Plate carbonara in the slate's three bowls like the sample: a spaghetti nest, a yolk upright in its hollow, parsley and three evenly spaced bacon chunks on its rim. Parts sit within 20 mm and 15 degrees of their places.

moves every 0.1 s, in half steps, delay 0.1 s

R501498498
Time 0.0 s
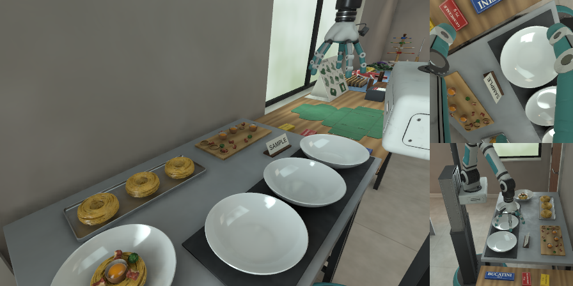C528 R606537460500600500444500417158t500410647i585472647m553573647r447573647l415472647e607411380

B500503500
B499511500
B498522500
B497534500
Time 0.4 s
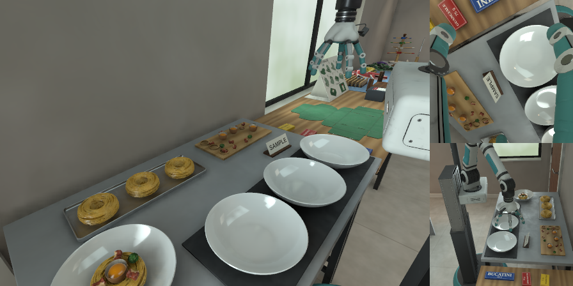C528 R605537457500600499444499417158t500410647i585472647m553573647r447573647l415472647e605411376

B496543501
B495551501
B495556501
B495560500
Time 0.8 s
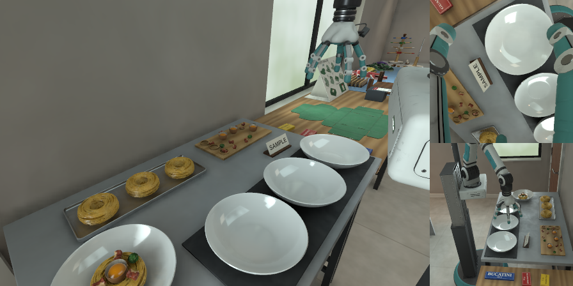C528 R594537438500600500444500417158t500410647i585472647m553573647r447573647l415472647e595411358

B494561500
B494561500
B495558501
B495553501
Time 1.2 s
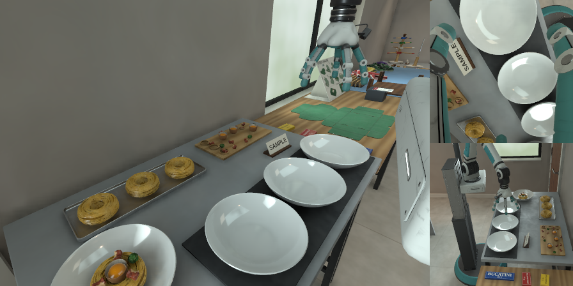C528 R581537415500600500444500417158t500410647i585472647m553573647r447573647l415472647e583411336

B496546501
B497537500
B498527500
B498516500
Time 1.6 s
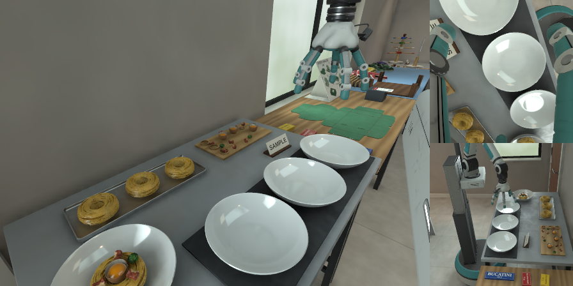C528 R573537400500600500444500417158t500410647i585472647m553573647r447573647l415472647e575411321

hold
hold
hold
hold
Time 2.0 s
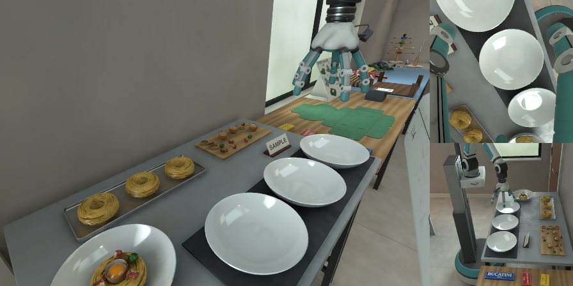C528 R573537400500600500444500417158t500410647i585472647m553573647r447573647l415472647e574411320

hold
R481506499t500501500i499500500l501500500
R461518505t500504500i496501500m498497500r502497500l504501500
R436532510500496500500t500507500i493502500m496494500r504494500l507502500
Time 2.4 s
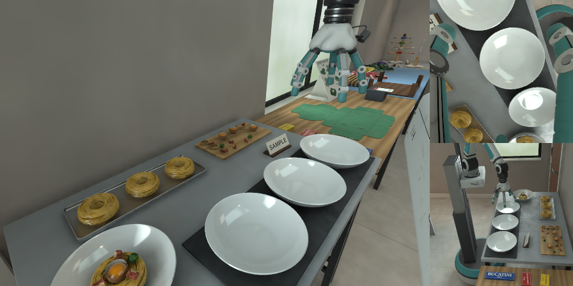C528 R569539400500600500444500417158t500412647i584472647m552572647r448572647l416472647e573411322

R416542514500492500500t500510500i491503500m494492500r506492500l509503500
R401548515502490501500t500510500i490503500m494491500r506491500l510503500
R396550515502488501500t500509500i490504500m494491500r506491500l510504500
R396550515502486501500t500506500i490504500m494491500r506491500l510504500
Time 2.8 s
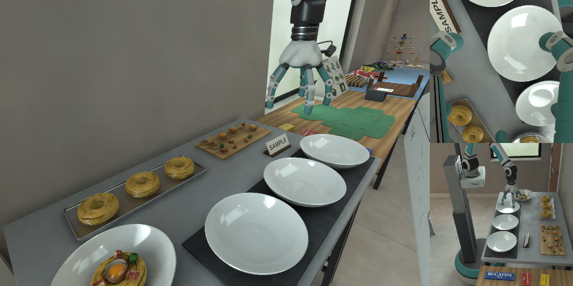C528 R549549403500600500450500413137t500424647i572476647m545562647r455562647l428476647e565416330

R396552515500486500500t500505500i490504500m493491500r507491500l510504500
R396552515500486500500t500505500i490503500m493491500r507491500l510503500
R396552515501486503500t500506500i496501500m497497500r503497500l504501500
R398550516501486503500t500507500i496501500m498497500r502497500l504501500
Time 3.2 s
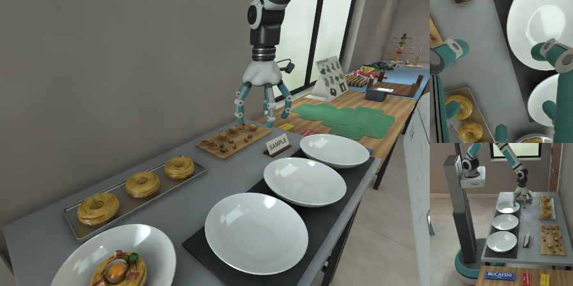C528 R526560407501600500460500409116t500430647i562480647m538552647r462552647l438480647e553425340

R398550516502486501500t500503500i499500500m500499500r500499500l501500500
R396550515502486501500t500500501i493502500m496494500r504494500l507502500
R396550515501486503500t500499500i499500500m499500500r500500499l501500500
R398550516501488503500t500503500i499500500m499499500r501499500l501500500
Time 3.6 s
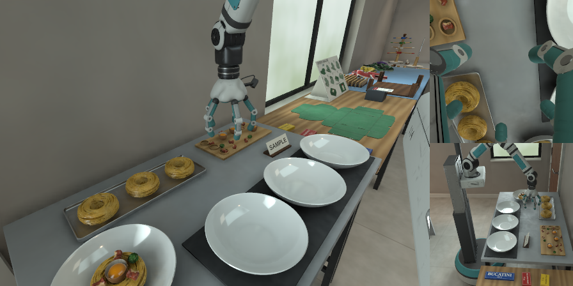C528 R504571410501600500469500405110t500433648i558481647m536549647r464549647l442481647e540438347

R398550516502488501500t500502499i499500500m499499500r501500500l501500500
R398552516502486501500t500506500i493502500m496494500r505494500l507502500
R399552514502486501500t500503500i501500500m501500500r500501500l499500500
R406554514501488503500t500502500
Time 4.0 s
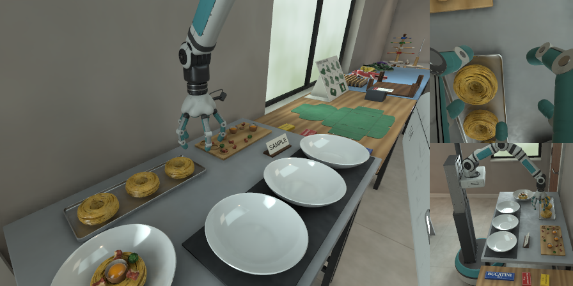C528 R482583414501600500479500402102t500438647i555482647m534547647r466547647l445482647e528454351

R419554513501492503500r497503500
R444548508
R468536505502498501500
R489518502
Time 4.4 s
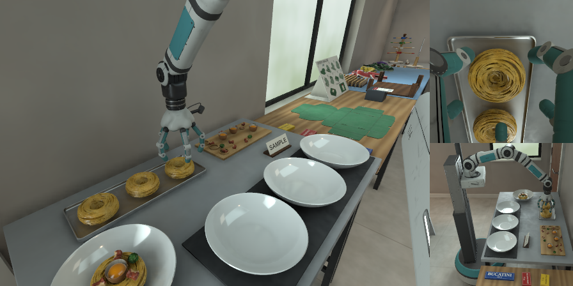C528 R469593416501600500483500402107t500438647i559481647m537549647r464550647l441481647e521469353

hold
hold
hold
hold
hold
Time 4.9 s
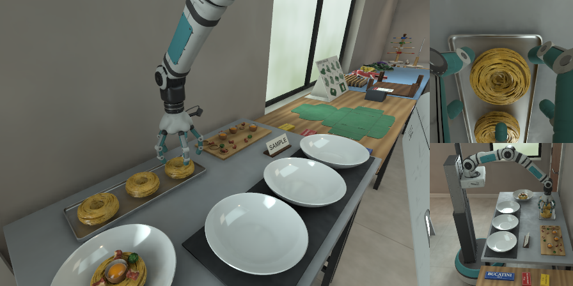C528 R468594416500600500483500401107t500438647i559481647m537549647r464550647l441481647e520470353

R503496499
hold
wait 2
R498516499
R497534498
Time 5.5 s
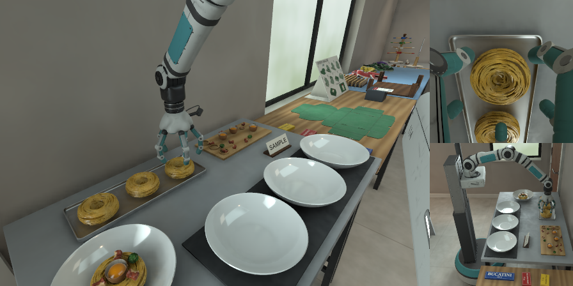C528 R468594416500600500483500402107t500438647i559481647m537549647r464550647l441481647e520470353

R498544496
R501542498
R501534498
R503522499
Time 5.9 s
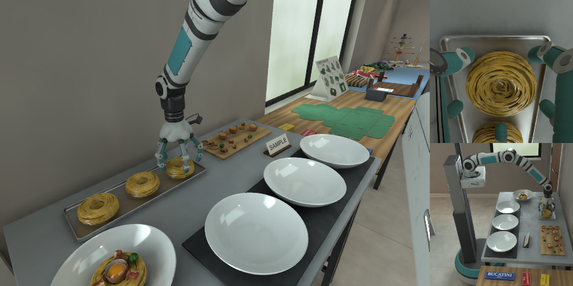C528 R468602416500600500483500401107t500438647i559481647m537549647r463550647l441481647e519476354

R501510498
hold
hold
hold
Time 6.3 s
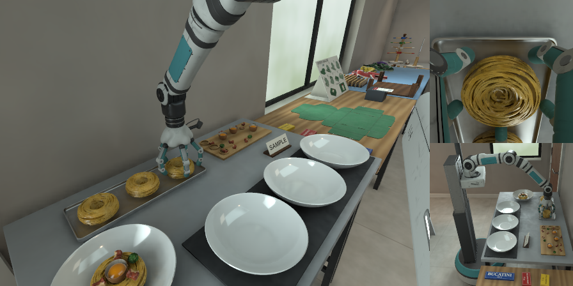C528 R468606416500600500483500401107t500438647i559481647m537549647r464550647l441481647e519479354

Rt500503500i497501500m498498500r502497500l503501500
Rt500505500i496501500m497497500r503496500l504501500
hold
Rt500504500i496501500m497497500r503496500l504501500
Rt500505500i496502500m497496500r503496500l504502500
Rt500505500i496502500r503496500l504502500
